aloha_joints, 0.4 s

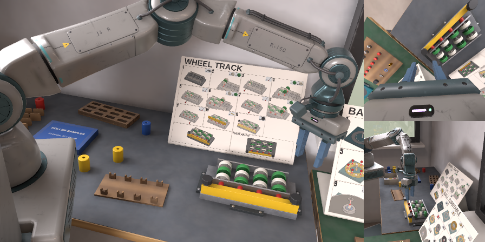R joints 66 69 -58 60 55 75 129, 55 -669 198, 0 0 -100, 91 42 0, 42. Torso joints 599. Base. Camera -526 -219 648, 85 -20 -50, -19 -98 7
[1.156, 1.205, -1.016, 1.050, 0.966, 1.316, 2.259, 0.38, 0.599, 0.000, 0.000, 0.000]

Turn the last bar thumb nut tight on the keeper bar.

done
